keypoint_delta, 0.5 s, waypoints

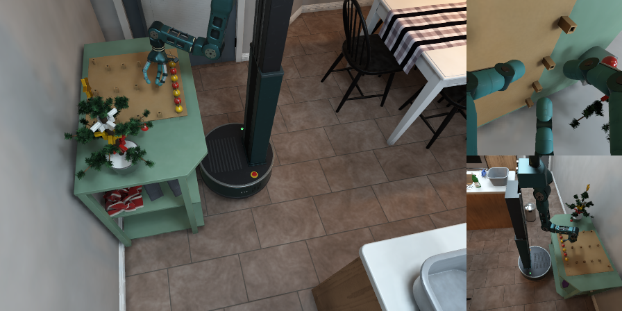R -359 1104 1116, -16 73 -66, -4 -67 -74, 45, tips 0 -31 152, 26 15 152, -26 15 152. Base. Camera 2048, 2 85 53, 100 -2 0

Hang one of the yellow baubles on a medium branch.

R499463667528526567557559547t500500500i500500500m500500500
